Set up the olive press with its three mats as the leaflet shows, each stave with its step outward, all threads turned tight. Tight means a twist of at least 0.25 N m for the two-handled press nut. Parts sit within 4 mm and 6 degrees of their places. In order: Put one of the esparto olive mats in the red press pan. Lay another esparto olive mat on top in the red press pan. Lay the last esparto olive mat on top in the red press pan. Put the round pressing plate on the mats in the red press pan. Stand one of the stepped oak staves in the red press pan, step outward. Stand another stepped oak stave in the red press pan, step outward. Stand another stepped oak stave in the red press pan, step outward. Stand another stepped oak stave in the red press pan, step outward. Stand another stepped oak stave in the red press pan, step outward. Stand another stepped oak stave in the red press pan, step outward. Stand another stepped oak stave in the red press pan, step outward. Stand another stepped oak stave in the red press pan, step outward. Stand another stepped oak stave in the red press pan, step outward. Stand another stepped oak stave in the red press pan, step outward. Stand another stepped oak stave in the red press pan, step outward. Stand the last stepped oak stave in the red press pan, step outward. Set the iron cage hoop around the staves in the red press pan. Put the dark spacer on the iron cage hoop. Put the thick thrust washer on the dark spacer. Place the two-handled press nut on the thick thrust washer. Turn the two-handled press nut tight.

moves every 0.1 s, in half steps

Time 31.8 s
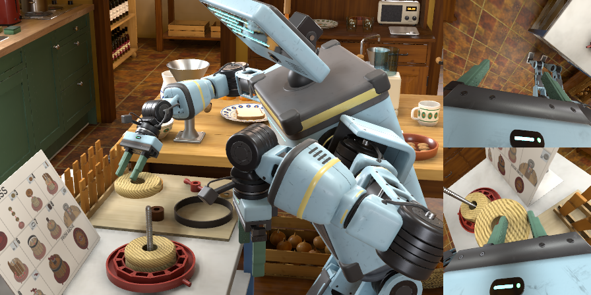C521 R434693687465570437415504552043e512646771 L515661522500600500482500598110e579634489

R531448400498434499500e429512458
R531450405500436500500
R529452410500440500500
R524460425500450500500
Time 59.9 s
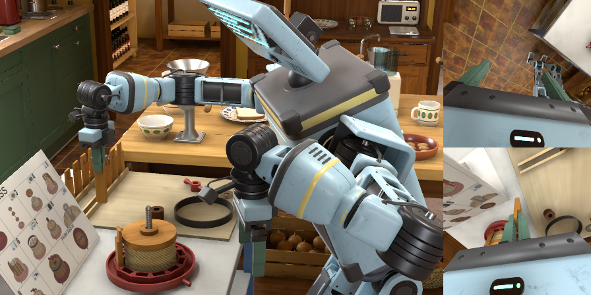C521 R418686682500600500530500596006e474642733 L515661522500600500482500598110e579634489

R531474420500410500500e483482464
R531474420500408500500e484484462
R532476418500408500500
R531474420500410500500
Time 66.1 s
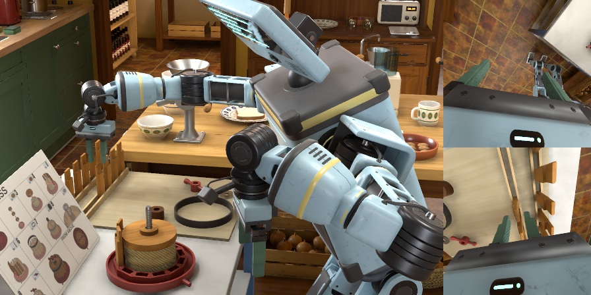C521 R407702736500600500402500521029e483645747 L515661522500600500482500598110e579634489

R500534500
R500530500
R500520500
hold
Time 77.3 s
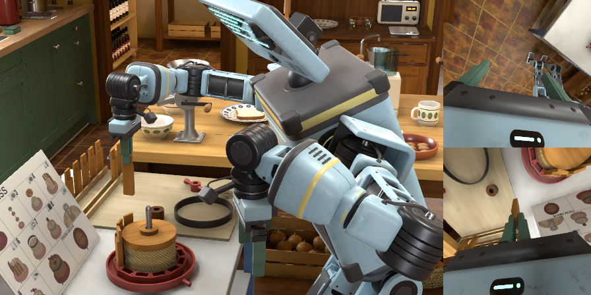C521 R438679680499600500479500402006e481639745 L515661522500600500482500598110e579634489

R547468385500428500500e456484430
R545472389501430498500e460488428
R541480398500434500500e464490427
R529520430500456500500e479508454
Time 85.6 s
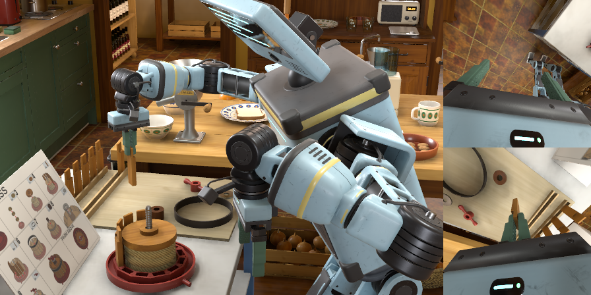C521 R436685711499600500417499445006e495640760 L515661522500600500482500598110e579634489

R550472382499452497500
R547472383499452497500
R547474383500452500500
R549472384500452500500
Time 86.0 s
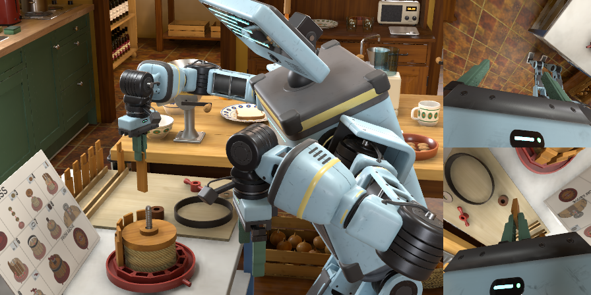C521 R446679686499600500442500419006e485640750 L515661522500600500482500598110e579634489

R548474386500452500500e448488431
R548474386498452499500e449482423
R546482391498454499500e455474419
R536520420500466500500e470484443
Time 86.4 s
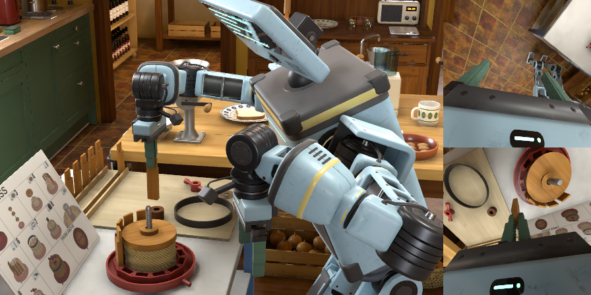C521 R456674662500600500473500404006e474636734 L515661522500600500482500598110e579634489

R519564456500482500500e486512472
R506588485
R500588496498498499500
R499576497
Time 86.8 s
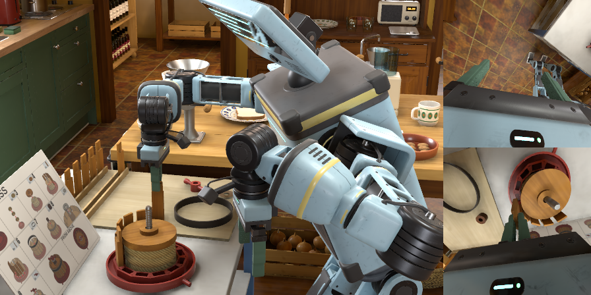C521 R459690656500600500481500402006e473641731 L515661522500600500482500598110e579634489

R500556496
R500530496
hold
hold
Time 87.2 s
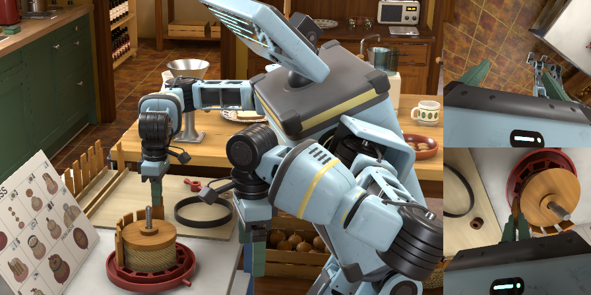C521 R459698655500600500482500402006e473646730 L515661522500600500482500598110e579634489

hold
R498510499
R497522497501500498500
R497526497
R498526499
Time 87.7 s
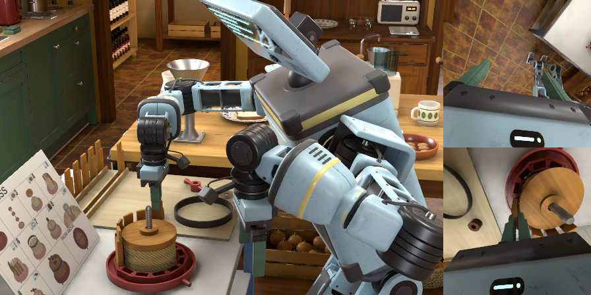C521 R458701654501600500482500402006e473647729 L515661522500600500482500598110e579634489

R500530500
R500532500
R500522500
hold
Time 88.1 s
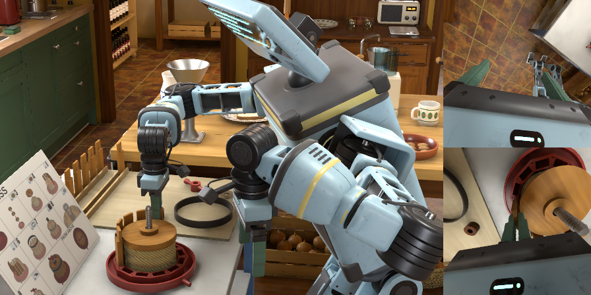C521 R458707654501600500482500402006e473650729 L515661522500600500482500598110e579634489

hold
hold
R500500500500500500513
hold
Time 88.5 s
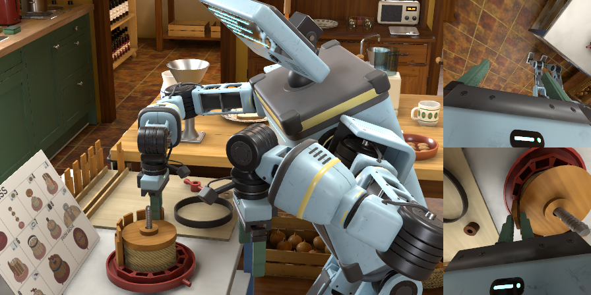C521 R458707654501600500482500402019e473650729 L515661522500600500482500598110e579634489

hold
hold
R500484500
R500456500
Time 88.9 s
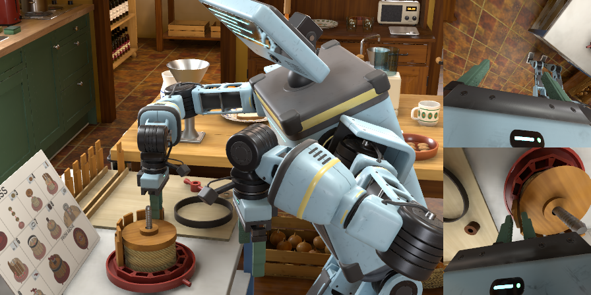C521 R458705654501600500482500402019e473650729 L515661522500600500482500598110e579634489

R495440517500508500510
R485446548500518500500
R473464582500528500500e531472564
R464482606500538500500
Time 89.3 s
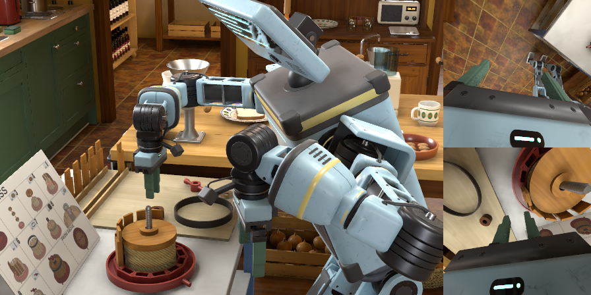C521 R454695667500600500466500406029e476644737 L515661522500600500482500598110e579634489

R460494620500544500500
R460498620500544500500
R457496621500544500500
R458496619500544500500
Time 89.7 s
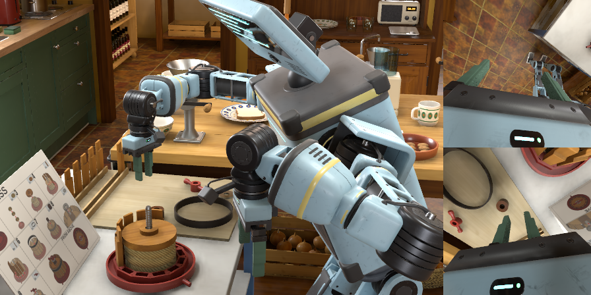C521 R446694693500600499438500422029e488642754 L515661522500600500482500598110e579634489

R457496621500544500500
R459498622502544501500e546486540
R458498624502544501500
R458496624500546500500
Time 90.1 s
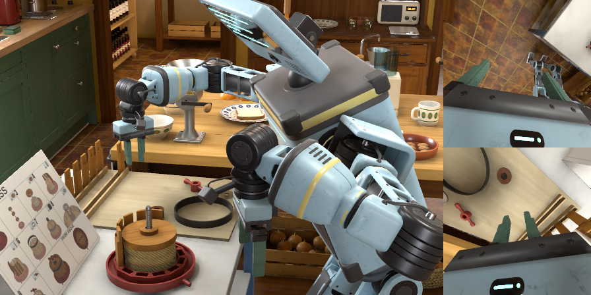C521 R437693719500600499416500446029e498640763 L515661522499600500482500598110e579634489

R459496622500544500500
R459496622502544501500
R459496622502544501500
R459496622502544501500
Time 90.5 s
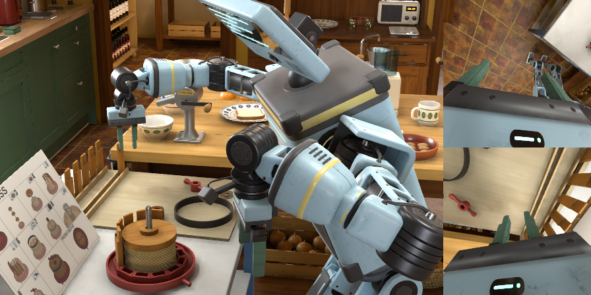C521 R428692746500600499403500477029e502640766 L515661522500600500482500598110e579634489

R457496621502544501500
R457496621502544501500e475492482
R460496611502540501500
R465496594502534501500
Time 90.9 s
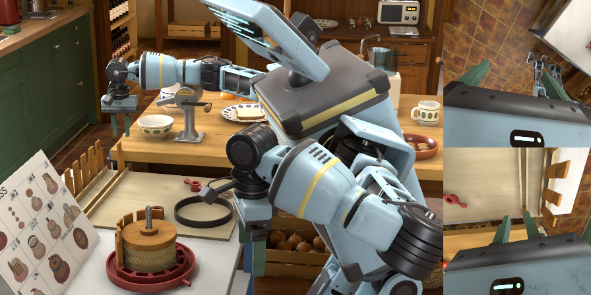C521 R420692771501600499400501508029e497639762 L515661522499600500482500598110e579634489

R470502578502528501500
R479516556502520501500
R486530531504510502500
R493526512504504502500
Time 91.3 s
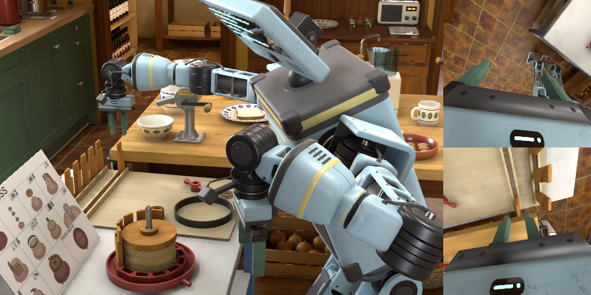C521 R417696781500600500402500521029e489640755 L515661522500600500482500598110e579634489

hold
hold
R500500500500500500500
hold
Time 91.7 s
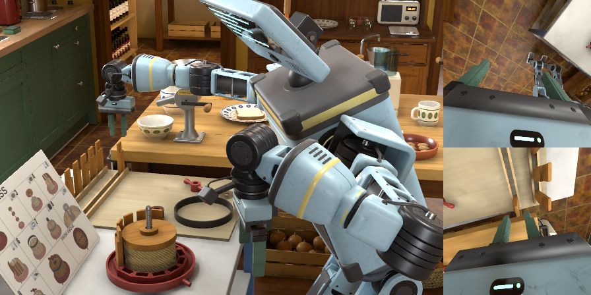C521 R417696781500600500402500522029e489640755 L515661522500600500482500598110e579634489

hold
R498518499
R498534499
R498542499
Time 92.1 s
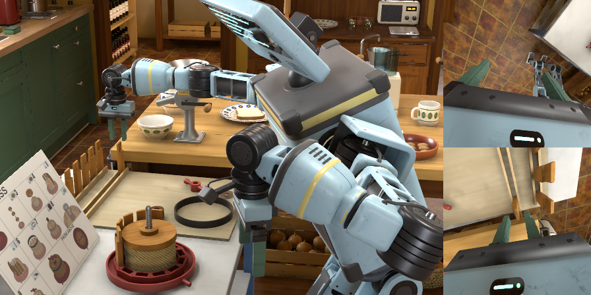C521 R417701781500600500402500522029e489642754 L515661522500600500482500598110e579634489

R498538499
R501536498
R501530498
R500518500
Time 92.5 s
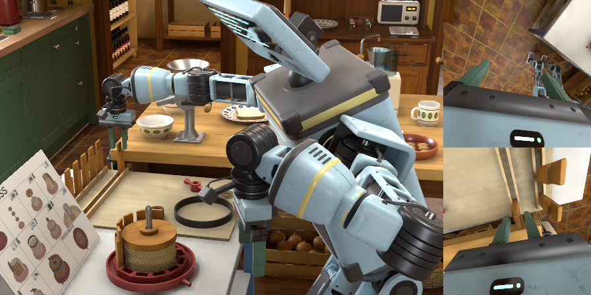C521 R417708781500600500402500522029e488645753 L515661522500600500482500598110e579634489

hold
hold
R500500500500500500470
hold
hold
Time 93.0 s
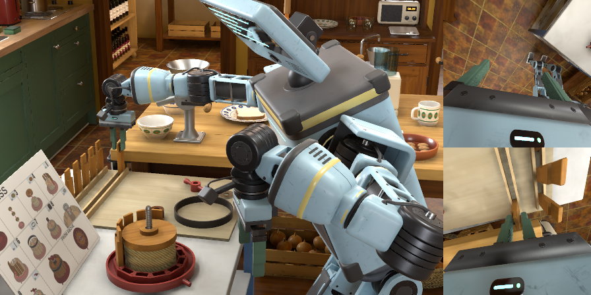C521 R417708781500600500402500522011e488646753 L515661522500600500482500598110e579634489

hold
hold
hold
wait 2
R500470500
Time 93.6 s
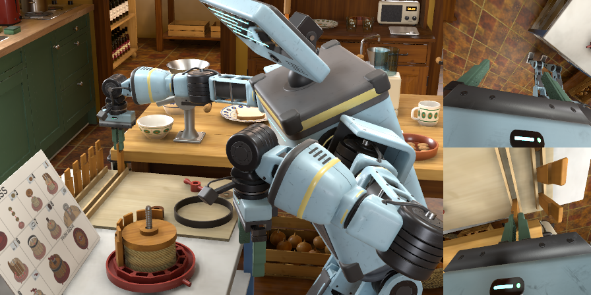C521 R417708781500600500402500522006e488646753 L515661522500600500482500598110e579634489

R502442496500498500500
R509440475499494502500
R518458453499488502500
R528466436500484500500
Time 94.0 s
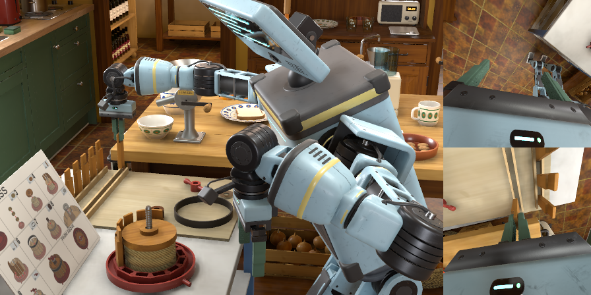C521 R418697776499600500401499517006e494641759 L515661522500600500482500598110e579634489

R535468417498482499500
R542470400499478497500
R547470389499474497500
R548468381498472499500
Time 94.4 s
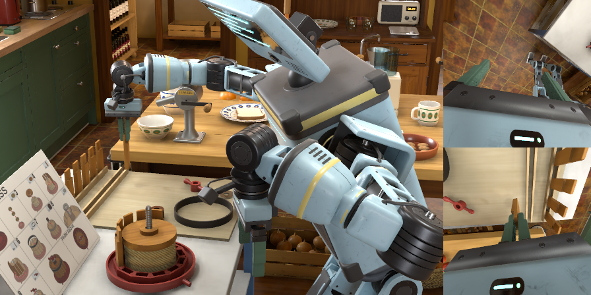C521 R426691756500600501400500501006e503640766 L515661522500600500482500598110e579634489

R550468378498470499500e516490509
R552468378499470497500e504490502
R549468380499472497500e493490497
R550470378499472497500e483492490
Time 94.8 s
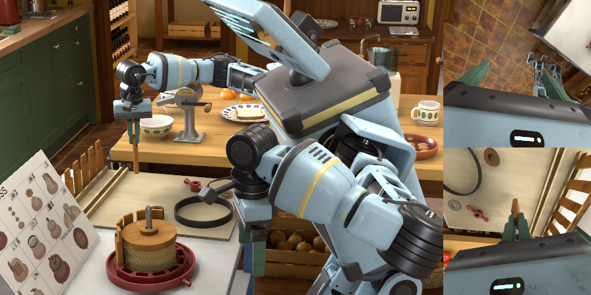C521 R437684731499600501402500480006e504638767 L515661522500600500482500598110e579634489

R550466378498470499500
R550464378498470499500 L500498500500500500500
R551472376499472497500
R548472377499472497500
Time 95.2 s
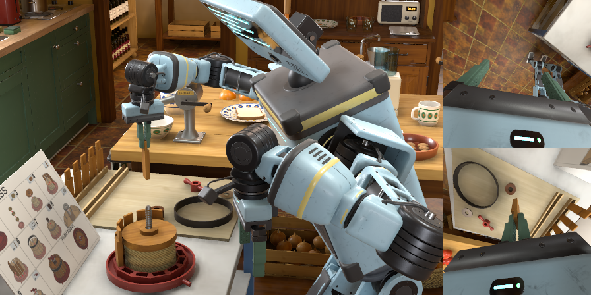C521 R447677705499600500409500460006e497636762 L515661522500600500482500598110e579634489

R550476378498470499500
R550478378500470500500e438484438
R550482378500470500500e436484428
R551488376500470500500e436484417
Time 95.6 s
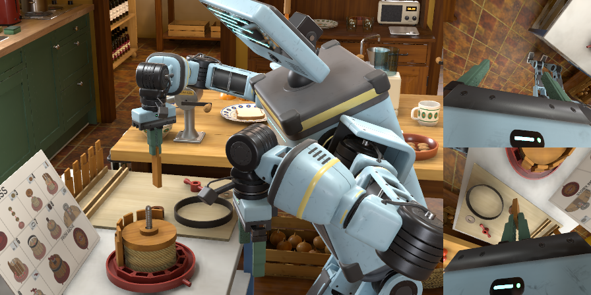C521 R457672679499600500420500441006e484634749 L515661522500600500482500598110e579634489

R552496377498470499500
R548504381498472499500
R538536410499478497500
R524568441500486500500
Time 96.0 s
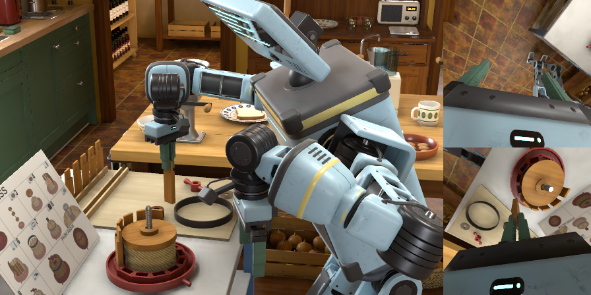C521 R467674654500600500433500426006e472634730 L515661522500600500482500598110e579633489

R510590474
R501592492
R498580499498500499500
R497562497e503526503
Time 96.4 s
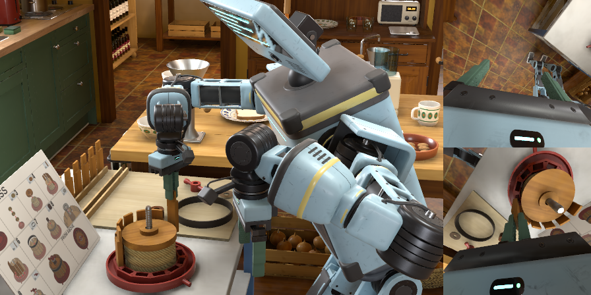C521 R468693651500600500435500424006e471644727 L515661522500600500482500598110e579633489

R496534498
R498512499
hold
hold
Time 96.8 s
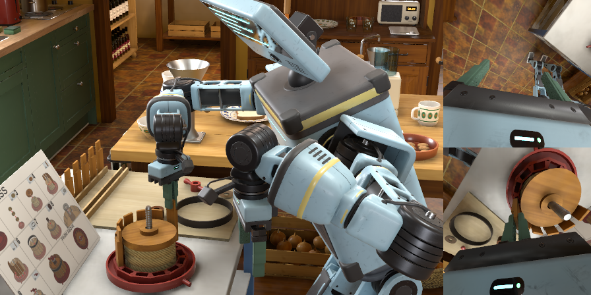C521 R468698650500600500435500424006e472645727 L515661522500600500482500598110e579634489

R499510497
R497522497502500501500
R497528497
R498528499
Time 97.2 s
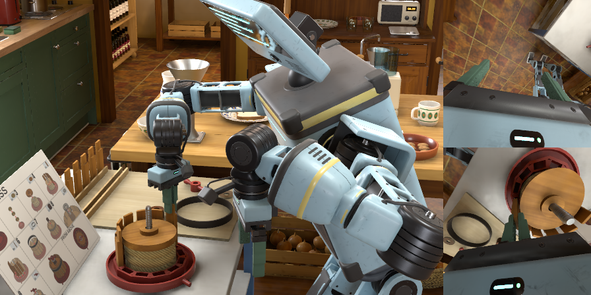C521 R468701650500600501435500424006e471647726 L515661522500600500482500598110e579634489

R500530500
R500532500
R500522500
hold
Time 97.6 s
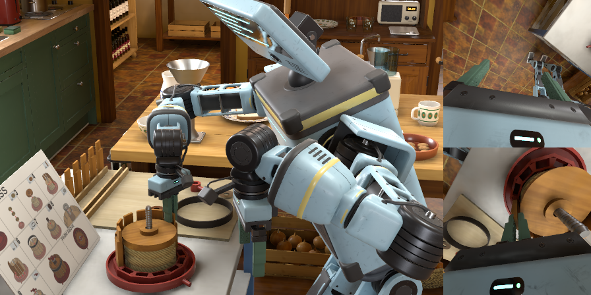C521 R468707650500600501435500424006e472650726 L515661522500600500482500598110e579634489

hold
R500500500500500500513
hold
hold
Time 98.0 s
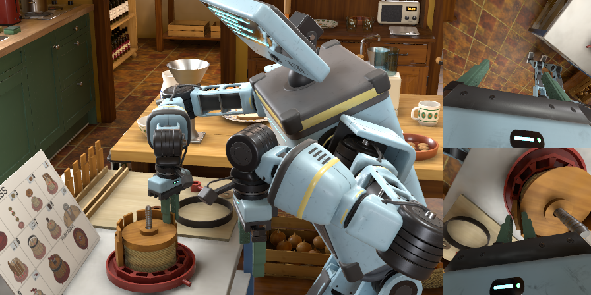C521 R468707650500600501435500424019e472650726 L515661522500600500482500598110e579634489

hold
R500486500
R500462500
R500446500
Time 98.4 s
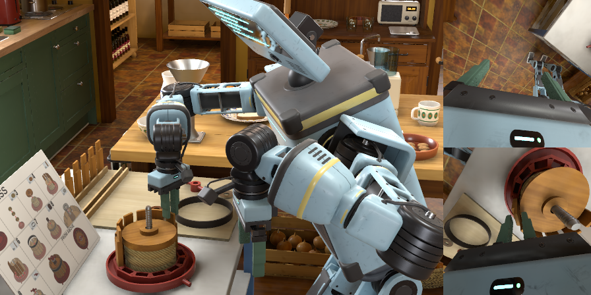C521 R468702650500600501435500424019e472649726 L515661522500600500482500598110e579634489

R500446500
R500460500
R500482500
hold
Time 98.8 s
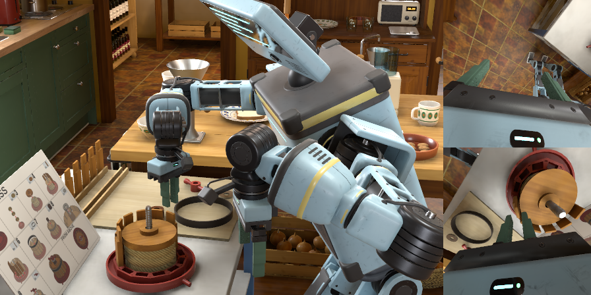C521 R468695650500600501435500424019e471645726 L515661522500600500482500598110e579634489

hold
B499498503
B496494510
B491487522
B487481533
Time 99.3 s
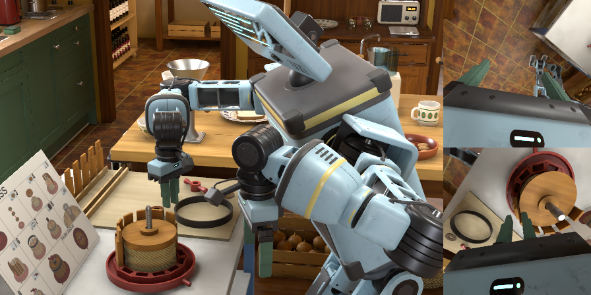C521 R468696649500600501437501422019e470645726 L519661522500600500479500598110e585634492

B484475543
B481470550
B479466556
B478464560
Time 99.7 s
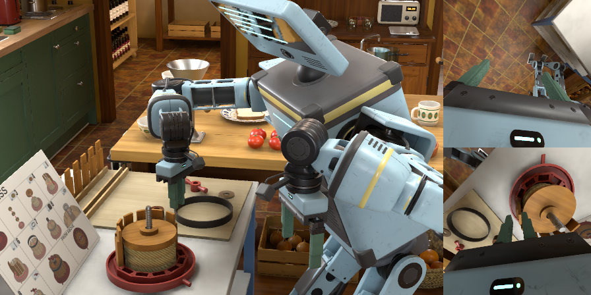C521 R473695648500600501449501414019e463645723 L542661530500600500465500594110e611634509

B478464561
B479465559
B480467556
R499500499 B482471550
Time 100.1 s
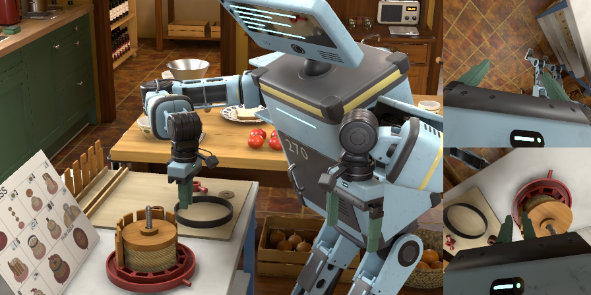C521 R478695647500600501465500406019e455645719 L567661543500600500449500586110e639634535

B485476541
B488481532
B492488521
hold
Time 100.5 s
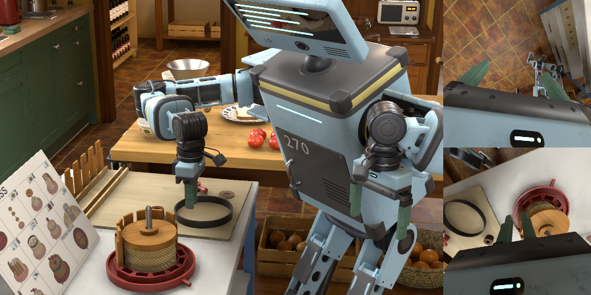C521 R481695647500600500475500403019e451645716 L580660553500600500441500581110e652634551

hold
hold
hold
L500498503
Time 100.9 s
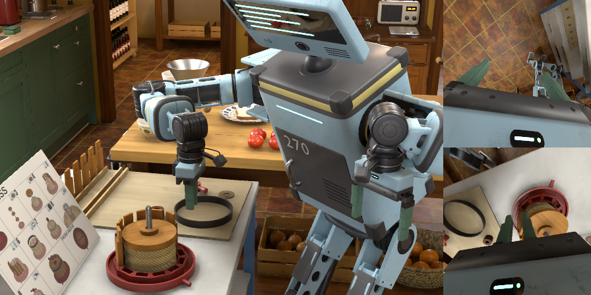C521 R481695646500600501475500403019e451645716 L580661552500600500441500581110e652634551

hold
hold
hold
R476498515500510500510
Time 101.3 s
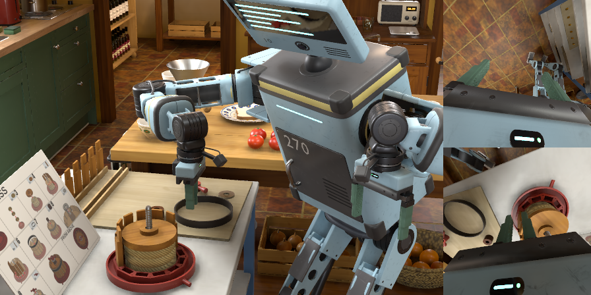C521 R482695646500600500475500403019e451645716 L580661552500600500441500581110e652634551

R446498532500524500500
R419496550500536500500
R403496558500542500500
R392494565500546500500
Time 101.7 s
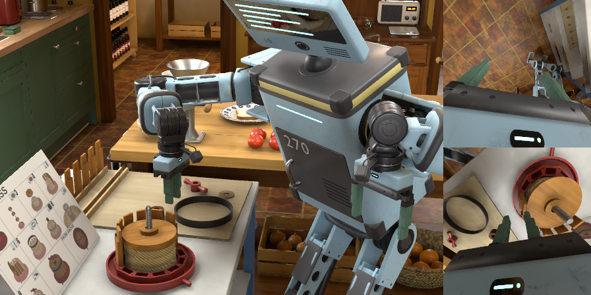C521 R466695656500600500453500412029e451644730 L580661552500600500441500581110e652634551

R389496567500548500500
R389496567500548500500
R391496566500548500500e513488559
R389494567500548500500e513486549
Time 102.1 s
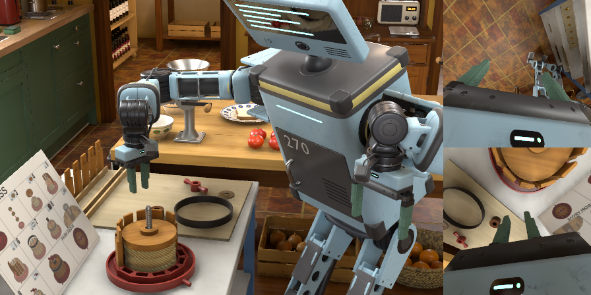C521 R442694670501600500425501434029e454643746 L580661552500600500441500581110e652634551

R389494567501546502500
R388494568500548503500
R391496566498548501500
R386494567500548500500
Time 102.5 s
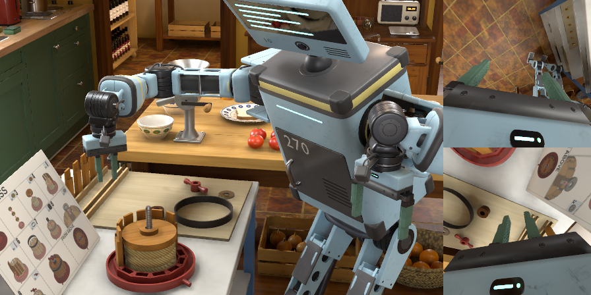C521 R419692685501600500406500465029e456641752 L580661552500600500441500581110e652634551

R388494566501546502500
R389494564501546502500
R392494565501546502500
R400496558500544503500
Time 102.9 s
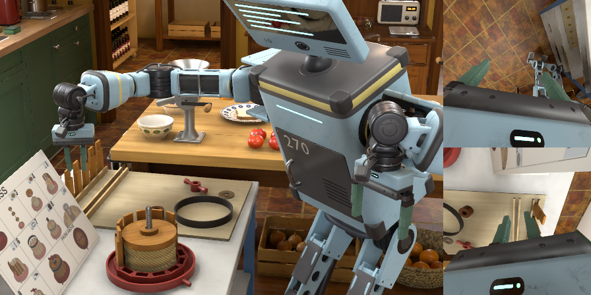C521 R395691700501600500400501499029e454641748 L580661552500600500441500581110e652634551

R409498553500540503500
R436512536501526502500
R463528518501514502500
R484528506
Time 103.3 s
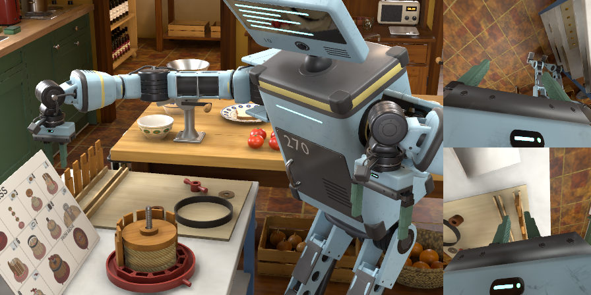C521 R382694708501600500402501520029e452641738 L580661552500600500441500581110e652634551

hold
R499502498501500502500
hold
hold
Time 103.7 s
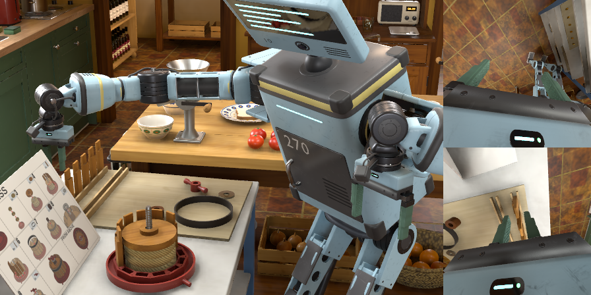C521 R381696709500600500402500521029e452641737 L580661552500600500441500581110e652634551

R501514502
R504532505498502501500
R504544505
R501542504
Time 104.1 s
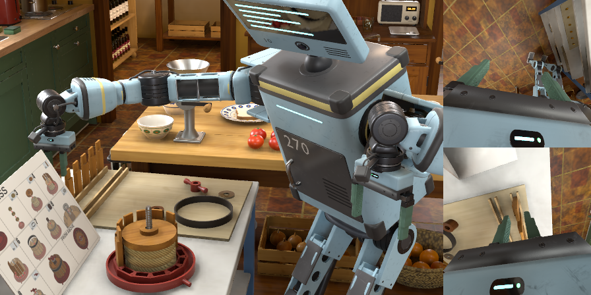C521 R381701709500600500402500522029e452644739 L580661552500600500441500581110e652634551

R501538502
R500534500
R500522500
hold
